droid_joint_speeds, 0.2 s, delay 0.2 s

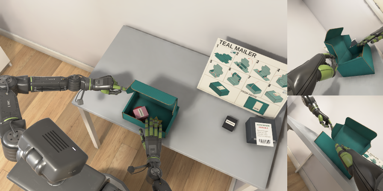R joints 8 59 -52 125 -36 -27 80, 413 -137 801, 55 28 -79, 66 43 61, 31, tips 55 104 74, 25 146 93, 4 153 102, -18 145 97, -40 123 85. L joints 69 57 -93 101 6 10 66, 520 104 886, 34 -54 -77, -43 64 -64, 0, tips 33 -78 94, 29 -110 122, 5 -40 64, -10 -38 59, -22 -37 55. Torso joints 375. Base. Camera -33 -336 2136, 42 23 -88, 50 -87 1

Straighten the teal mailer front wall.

[0.00, 0.00, 0.00, 0.00, 0.00, 0.00, 0.00, 0.69, 0.000, 0.000, 0.000, 0.005, 0.000, -0.007, 0.000, 0.000, 0.000, 0.000, 0.000, 0.000, 0.000, 0.000, 0.000, -0.33, -0.48, 0.50, 0.13, -0.09, -1.05, -0.01, 1.00, 0.000, 0.000, 0.000, 0.000, 0.000, 0.000, 0.000, 0.000, 0.000, 0.000, 0.000, 0.000, 0.000, 0.000, 0.000, 0.000, 0.000, 0.000, 0.00]
